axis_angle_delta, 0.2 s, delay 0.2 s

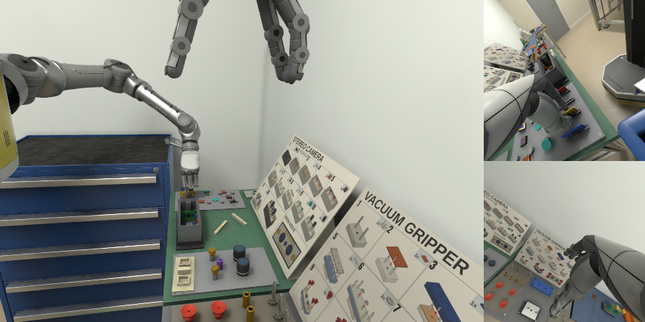R 569 -335 499, 0 0 -100, 100 0 0, 104, tips 9 -10 133, 25 112 135, 7 113 135, -11 113 131. L 525 374 30, 0 0 -100, 0 100 0, 5, tips 16 -35 134, 17 -66 135, 7 -47 80, -11 -44 71. Base. Camera 516 -672 509, 19 93 -32, 98 -19 4

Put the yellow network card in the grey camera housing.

right position: 0.0 0.0 0.0; rotation: 0.62 0.78 0.04 0.1
left position: 0.0 0.0 0.0; gripper: 0.0; thumb: 0.1 -0.8 0.0; index: 0.1 0.8 0.0; middle: 0.0 0.0 0.0; ring: 0.0 0.0 0.0
base: 0.0 0.0 0.0
